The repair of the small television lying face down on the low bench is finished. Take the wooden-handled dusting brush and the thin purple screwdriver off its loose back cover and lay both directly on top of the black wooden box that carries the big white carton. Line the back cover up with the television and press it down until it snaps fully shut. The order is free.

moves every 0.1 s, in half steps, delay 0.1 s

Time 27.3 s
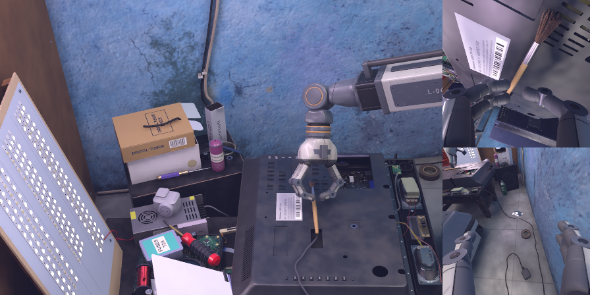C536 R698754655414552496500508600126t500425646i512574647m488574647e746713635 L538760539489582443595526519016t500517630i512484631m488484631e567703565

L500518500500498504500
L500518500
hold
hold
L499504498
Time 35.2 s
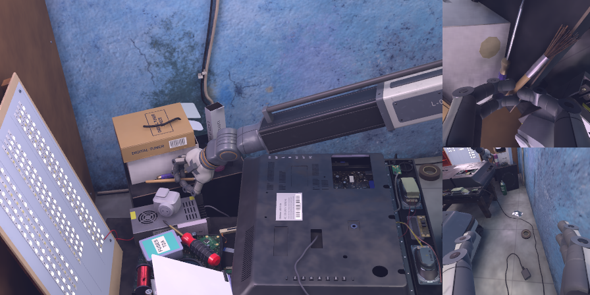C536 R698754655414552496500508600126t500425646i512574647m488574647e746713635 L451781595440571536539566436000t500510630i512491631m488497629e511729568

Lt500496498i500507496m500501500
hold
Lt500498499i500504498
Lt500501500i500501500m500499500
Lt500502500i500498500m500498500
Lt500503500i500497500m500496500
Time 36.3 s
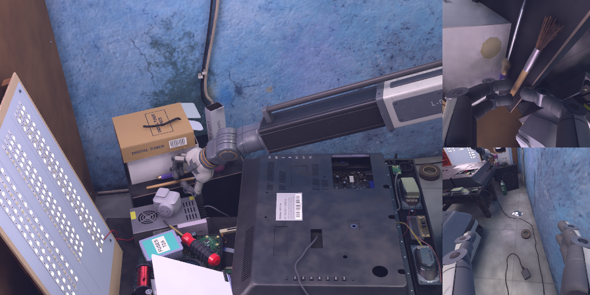C536 R698754655414552496500508600126t500425646i512574647m488574647e746713635 L451781595440571536539566436013t500516628i512485631m488487630e511729568

hold
L505492497t500505503
L512478493
L523458487t500504503
L530442480t500497500
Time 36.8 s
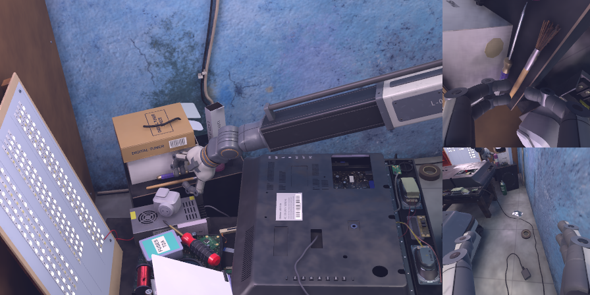C536 R698754655414552496500508600126t500425646i512574647m488574647e746714635 L453777594440571536539566436019t500521630i512485630m488485630e513725567

L542432473503496498500t500495499
L554426465505490497500
L564422459509484495500
L568424454515476494500
L568430454518470492500
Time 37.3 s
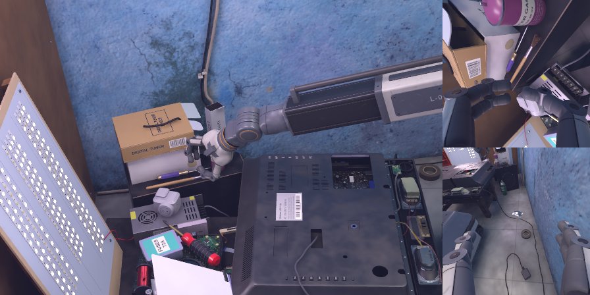C536 R698754655414552496500508600126t500425646i512574647m488574647e746713635 L468759584438571534548569446014t500516630i512485630m488485630e530709559

L564440454519468489500
L550452458519468489500t500509500i500491500m500491500
L533468465518470492500t500517501i500483501m500482501
L519482473518470492500t500519506i500476512m500475512
L511490475517468490500t500523515i500477515m500476515
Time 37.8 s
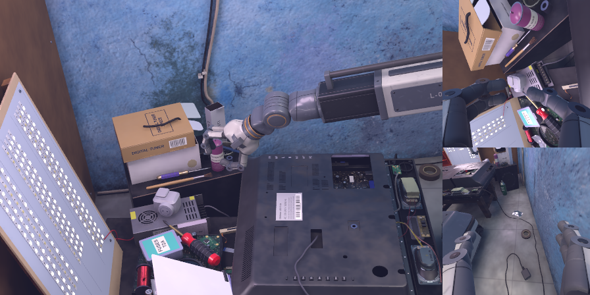C536 R698754655414552496500508600126t500425646i512574647m488574647e746713635 L480748574435571528566571474043t500530631i512470634m488470634e543700553

L507492475517468490500t500526514i500476513m500476513
L507492475518468492500t500529509i500474506m500474506
L507494475518468492500t500528503i500475503m500475503
L507494475520468491500t500520500m500483501
L507494475519468489500t500512499i500488499m500488499
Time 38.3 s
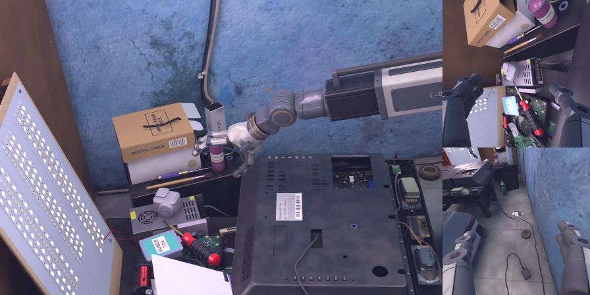C536 R698754655414552496500508600126t500425646i512574647m488574647e746713635 L481747568434572521575566507122t500571646i512432647m488431647e546698551

L507492475517468490500i500494499
L507492475517468490500
L507494475518468492500m500499500
L507494475518468492500
L507492475518468492500
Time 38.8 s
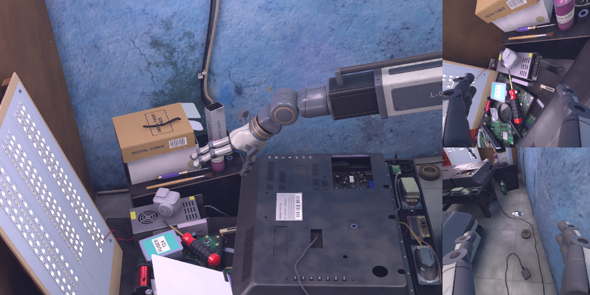C536 R698754655414552496500508600126t500425646i512574647m488574647e746713635 L483746561436575514573555539126t500575645i512426646m488426646e547695549

L507492475517468490500
L507494475517470490500
L506494474520470491500
L506494474520468491500
L507496475517468490500
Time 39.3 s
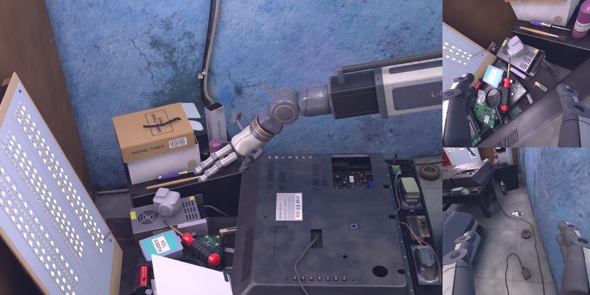C536 R698754655414552496500508600126t500425646i512574647m488574647e746713635 L485745554439579509562540568126t500575645i512426646m488426647e547693546

L507500475517468490500
L508506474518468492500
L509512476518468492500
L509516476517468490500
L509518476517468490500
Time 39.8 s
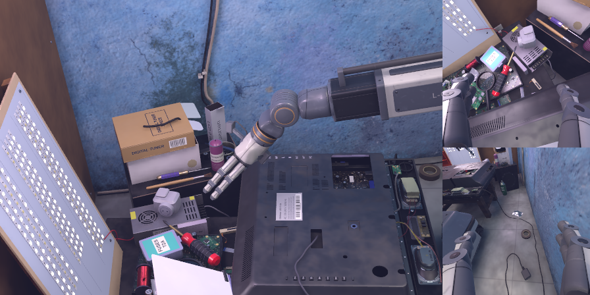C536 R698754655414552496500508600126t500425646i512574647m488574647e746713635 L487748548444583505541523588126t500575645i512426646m488426647e546693543

L508518474517470490500
L508518474518470492500
L509516479517472493500
L509512483514478492500
L505506488509486495500
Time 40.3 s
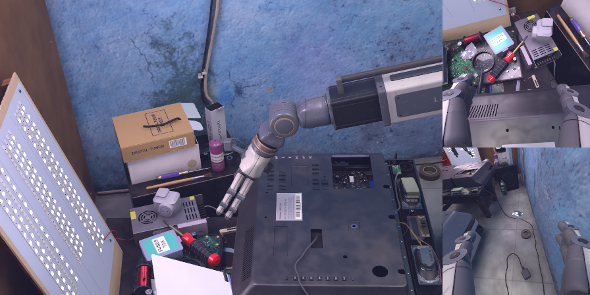C536 R698754655414552496500508600126t500425646i512574647m488574647e746713635 L489753542449586504518506598126t500575645i512426646m488426647e545695539

L501502495503492498500
hold
hold
hold
L500522500
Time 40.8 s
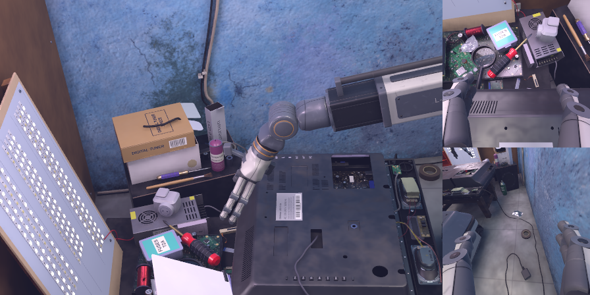C536 R698754655414552496500508600126t500425646i512574647m488574647e746713635 L489753541450587504515504599126t500575645i512426646m488426647e545696538

L500548500
L498562501
L498558501500502500500
L501544502
L503528501
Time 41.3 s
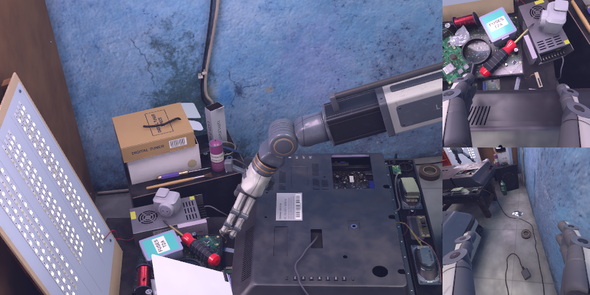C536 R698754655414552496500508600126t500425646i512574647m488574647e746713635 L489767542450587504516504599126t500575645i512426646m488426647e544707538

L503520501
L502520499
L502516499
L502514499
L502516499
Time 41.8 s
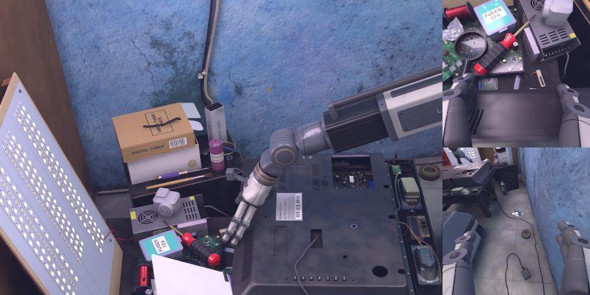C536 R698754655414552496500508600126t500425646i512574647m488574647e746713635 L489772542450586505516504599126t500576645i512426646m488426647e544711538

L503518501t500499501
L503516501
hold
L504506500t500499501
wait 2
L511506498t500498500
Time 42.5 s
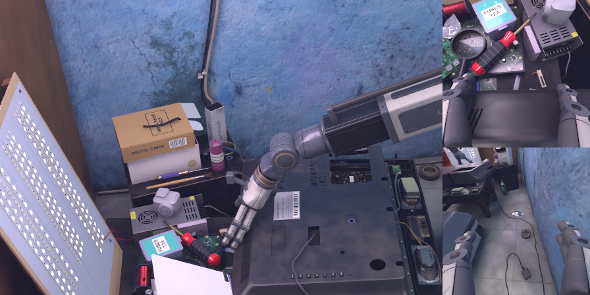C536 R698754655414552496500508600126t500425646i512574647m488574647e746714635 L489774542450586505515503599126t500576646i512426646m488426647e544713538

L518508499
L524508498
L529508497
L530508496
L530510496
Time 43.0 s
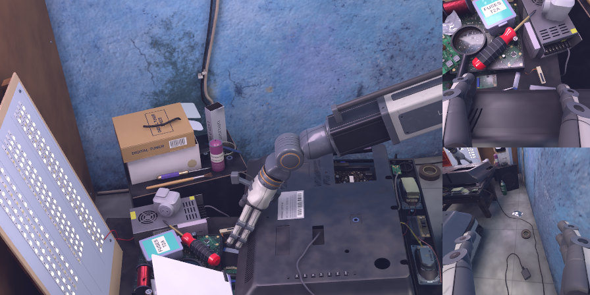C536 R698754655414552496500508600126t500425646i512574647m488574647e746713635 L493774541449586505515503599126t500576645i512426646m488426646e548713538

L529510497
L529512497
L529514497t500497501
L529518497
L529522497
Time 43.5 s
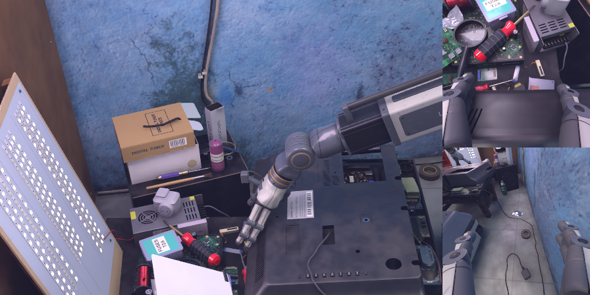C536 R698754655414551496500508600126t500425646i512574647m488574647e746714635 L498773541449586505515503599126t500576645i512426646m488425646e553712537

L529522497t500497502m500502501
L524518498
L521510500m500503501
L521504500
L518498499
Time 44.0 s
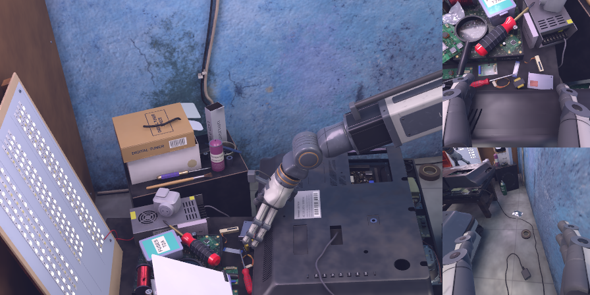C536 R698754655414552496500508600126t500425646i512574647m488574647e746714635 L502773541449586505515503599126t500575646i512426646m488425646e557711537

hold
L504500500
hold
hold
L497498499498500492500m500502501
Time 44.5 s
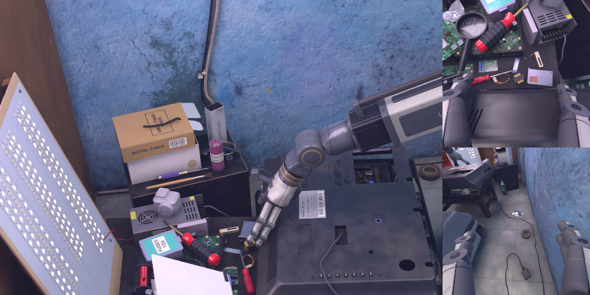C536 R698754655414552496500508600126t500425646i512574647m488574647e746713635 L504772541450586505516504599126t500575646i512426646m488426646e558710537

L494494497497498486500
L489492497497498483500t500498500
L489490497497498483500t500501499m500499500
L489492497498498480500
L489490497498498480500t500502499
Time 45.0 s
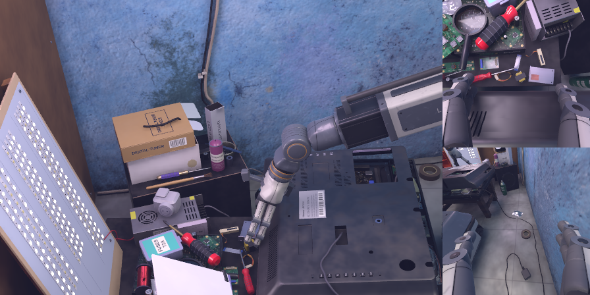C536 R698754655414552496500508600126t500425646i512574647m488574647e746713635 L502771540463593502514503599126t500574646i512426646m488427647e548707538

L489492497499500482500
L489492497499500482500t500501500
L488498500498498476500
L488506500497498471500
L487510501497500467500
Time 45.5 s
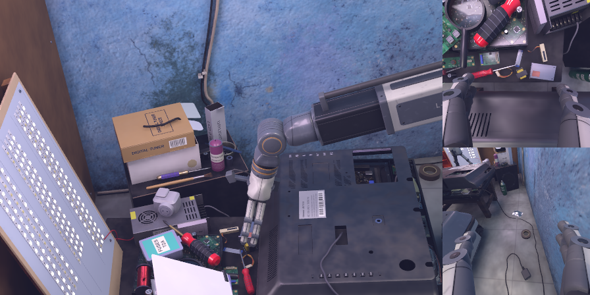C536 R698754655414552496500508600126t500425646i512574647m488574647e746713635 L499771539483599500514502599126t500575645i512426646m488426647e534704538

L487510501498500464500
L488510502498500469500
L491514501498500473500
L496522500499500478500
L499528498499500482500
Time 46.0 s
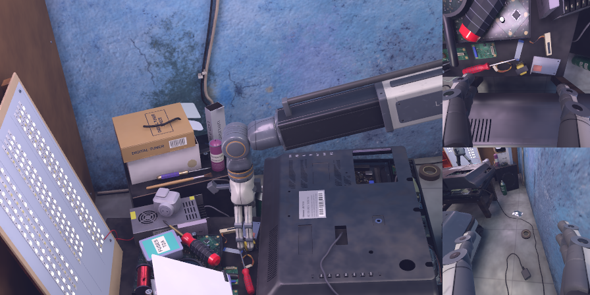C536 R698754655414552496500508600126t500425646i512574647m488574647e746713635 L497775540510600499514500599126t500575646i512426646m488426647e516708540

L506524499499500487500
L515516498499500491500
L522506499500500496500
L527500498
L527498498
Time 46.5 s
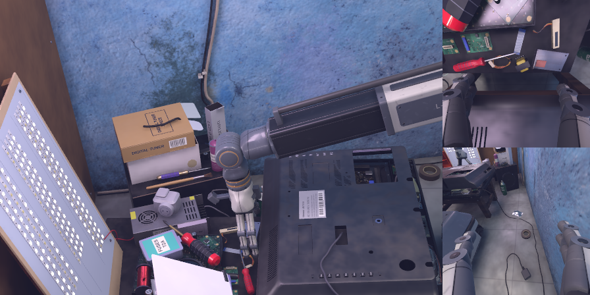C536 R698754655414552496500508600126t500425646i512574647m488574647e746713635 L501779539517599498514499599126t500575646i512426646m488426647e515712540

L529498497
L524498498
L520498498m500501500
L515498498
L513500499
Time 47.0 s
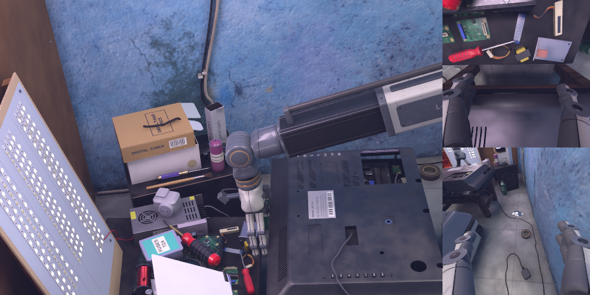C536 R698754655414552496500508600126t500425646i512574647m488574647e746713635 L506779539517599498515499599126t500575646i512426646m488426647e520712539

hold
hold
hold
hold
L493480500
L488462500
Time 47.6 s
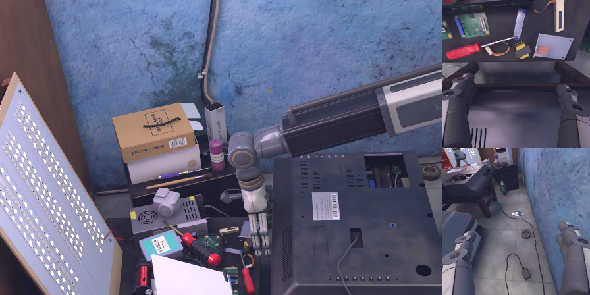C536 R698754655414552496500508600126t500425646i512574647m488574647e746713635 L507779539517598498514499599126t500575646i512426646m488426646e521711539

L491442501
L500430500
L518416499
L536412498500498500500
L566432494498494501500
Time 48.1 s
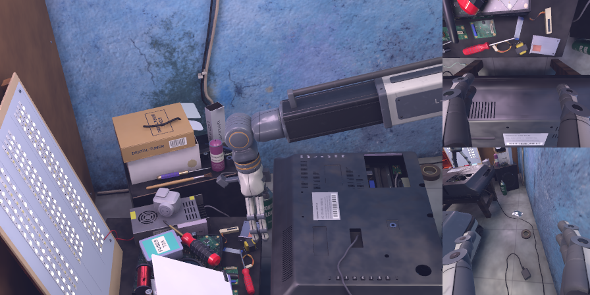C536 R698754655414552496500508600126t500425646i512574647m488574647e746713635 L508762539517599499514499599126t500575646i512426646m488426646e524695539

L590462492497490499500
L603482491497490499500
L606490492499490498500
L606494492499490498500
L600496493497490499500
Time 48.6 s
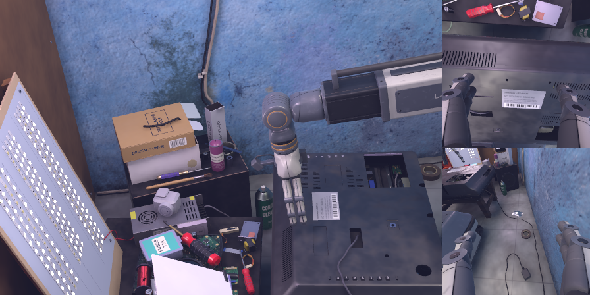C536 R698754655414552496500508600126t500425646i512574647m488574647e746713635 L533754537517599498506501600126t500575646i512426646m488426646e550690537

L578500495497492499500
L555504496500494500500
L533514497500496500500
L518524499
L506530499
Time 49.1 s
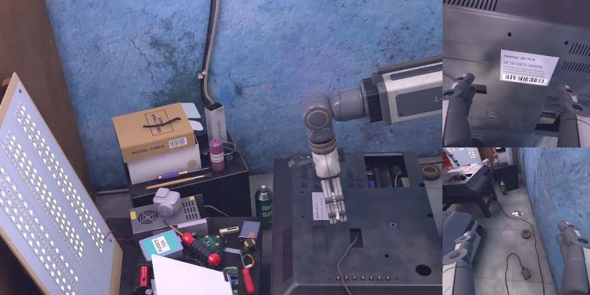C536 R698754655414552496500508600126t500425646i512574647m488574647e746713635 L549756536517599498500502600126t500575646i512426646m488426646e563692537

L502528499
L500522500
L500518500
L500520500
L500524500
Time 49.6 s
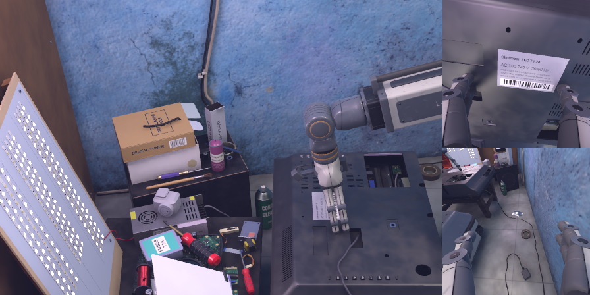C536 R698754655414551496500508600126t500425646i512574647m488574647e746713635 L549762536516599499500501600126t500576645i512425646m488426646e563696536

L500526500t500498501
Li500501501
hold
Li500502501
Lt500497501i500502501
L500528500
L500530500
hold
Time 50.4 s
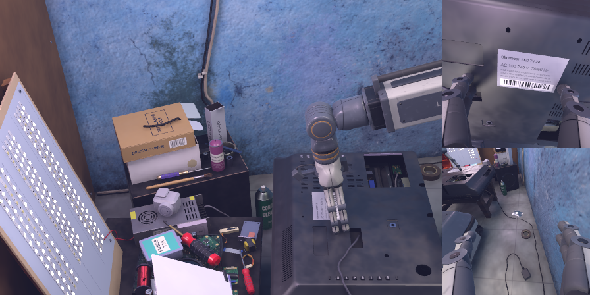C536 R698754655414551496500508600126t500425646i512574647m488574647e746714635 L549762536516599499500501600126t500576645i512425646m488426646e564696536

L500500500500500500500t500496501i500503501
Lt500496502i500503502
R500498500 Lt500496501i500504502
hold
L498504501t500498501
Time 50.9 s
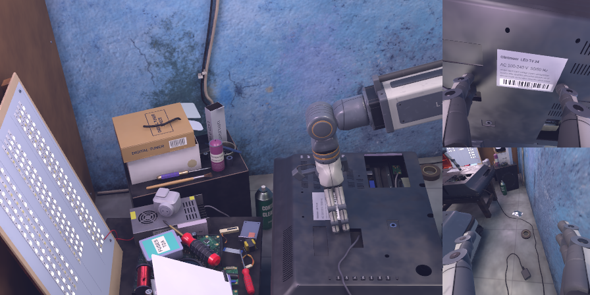C536 R698754655414552496500508600126t500425646i512574647m488574647e746714635 L549761536515599499500501600126t500574645i512425647m488426647e564695536

R500498500
L496504500
L493504500
L491504501i500504501
L489504502t500499501
Li500505501
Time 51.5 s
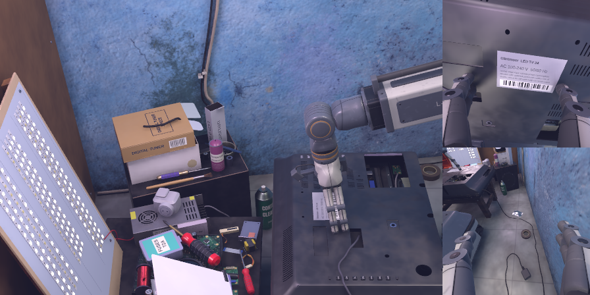C536 R698754655414552496500508600126t500425646i512574647m488574647e746714635 L548761536516599499500501600126t500574646i512426646m488426647e563695536

hold
Lt500499500
hold
L496498500
L496474500t500499500i500505502
L490448503499500503500i500504502
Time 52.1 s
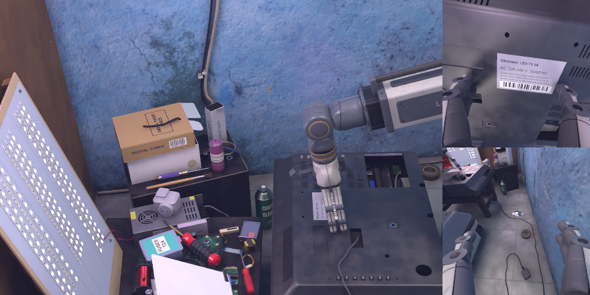C536 R698754655414552496500508600126t500425646i512574647m488574647e746714635 L547761536516599499500501600126t500574646i512428647m488426647e562694536

L473430509501500509500t500501499i500499500
L452428513501502518500i500497499
L437434518501504525500i500497499
L429440520502504527500t500501500
L427444521503502529500
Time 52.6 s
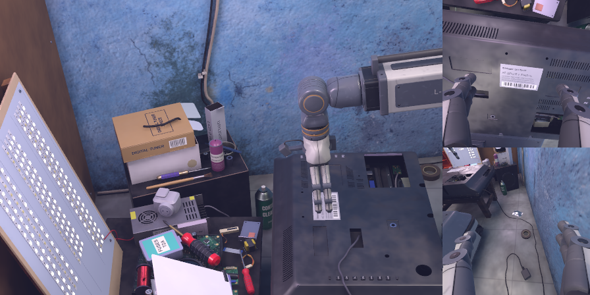C536 R698754655414552496500508600126t500425646i512574647m488574647e746714635 L536744539502600499502501600126t500574645i512428647m488426647e559680539

L430448519502502527500
L444458516501504522500i500499500
L460470511502502515500
L480484505501500509500
L494492501500500504500
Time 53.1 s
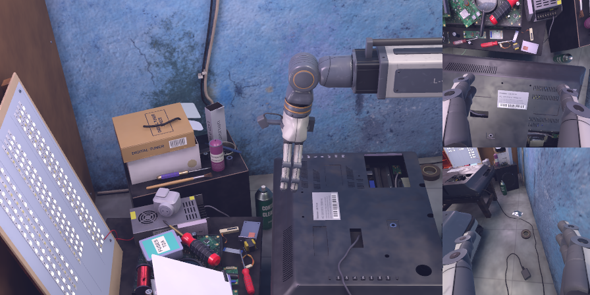C536 R698754655414552496500508600126t500425646i512574647m488574647e746714635 L521733544483599501504500600126t500575645i512426647m488426647e556674541

hold
hold
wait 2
L500500500
hold
L502500499
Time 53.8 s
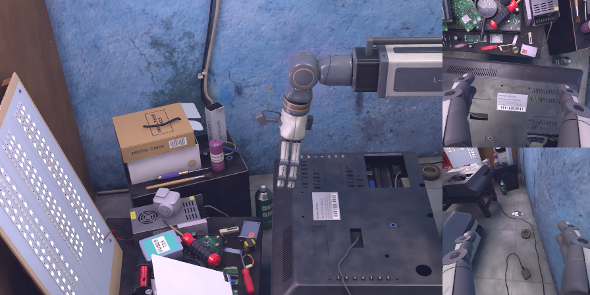C536 R698754655414552496500508600126t500425646i512574647m488574647e746714635 L521733544482598501504500600126t500575645i512426647m488426647e557674541

hold
hold
hold
hold
hold
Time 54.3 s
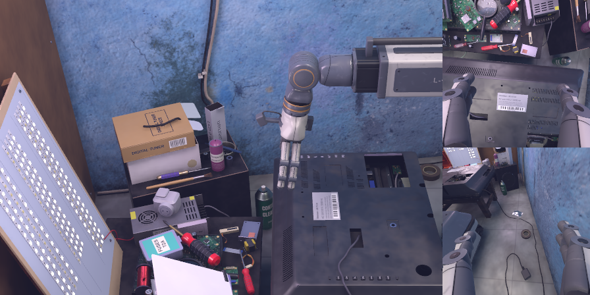C536 R698754655414552496500508600126t500425646i512574647m488574647e746714635 L521733544482598501504500600126t500575645i512426647m488426647e557674541

hold
hold
hold
hold
hold
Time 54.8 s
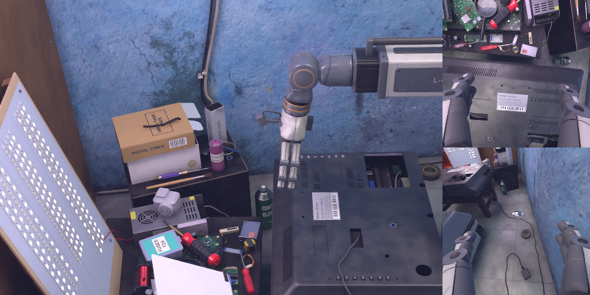C536 R698754655414552496500508600126t500425646i512574647m488574647e746714635 L521733544482598501504500600126t500575645i512426647m488426647e557674541

done
